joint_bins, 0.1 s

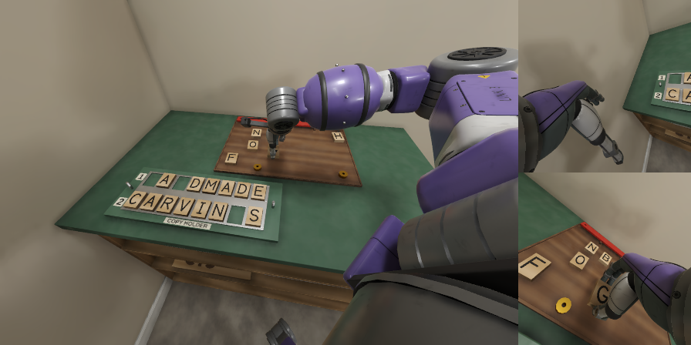R joints 129 76 -115 121 47 -81 98, 469 -381 77, 0 -2 -100, 69 -72 1, 49, tips 15 14 124, 23 78 125, 6 78 125, -10 42 57. L joints 83 39 -16 114 47 -115 30, 525 251 247, 0 0 -100, -100 0 0, 96, tips 15 12 123, 21 -106 124, 4 -106 125, -13 -107 122. Torso joints 418. Base. Head -40 47. Camera 152 -51 448, 52 -44 -73, -64 -76 0

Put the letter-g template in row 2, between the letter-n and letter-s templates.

124 117 131 134 130 117 143 90 128 128 128 128 128 128 128 128 128 128 128 128 128 128 128 128 128 128 128 255 128 128 128 128 128 128 128 128 128 128 128 128 128 128 128 128 128 128
